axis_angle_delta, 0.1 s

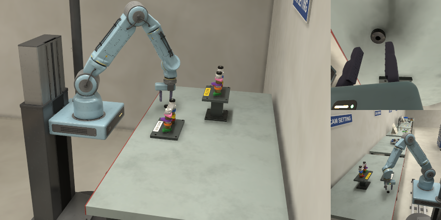R 434 201 47, 0 0 -100, 96 28 0, 40. Base. Camera 790 -1773 783, -17 91 -37, 98 20 2

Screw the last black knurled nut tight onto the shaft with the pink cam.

position: 0.2 -0.1 -2.0; rotation: -0.02 0.00 -1.00 0.4
base: 0.0 0.0 0.0
